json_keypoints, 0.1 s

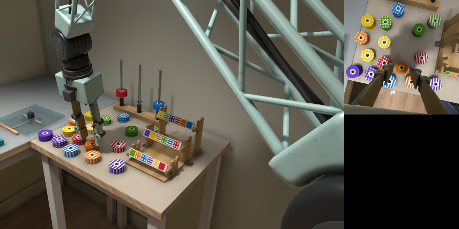R 800 -335 59, 2 -15 -99, -100 -10 0, 60. Base. Camera 100 252 596, 48 -76 -44, -83 -56 7
{"arm": {"points": [798.1, -317.3, 177.8, 839.9, -331.4, 59.2, 760.0, -339.2, 59.1]}, "base": [0.0, 0.0, 0.000]}

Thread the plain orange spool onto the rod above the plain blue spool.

{"arm": {"points": [798.3, -318.2, 176.6, 839.8, -331.1, 57.8, 760.0, -339.0, 57.8]}, "base": [0.0, -0.1, 0.000]}
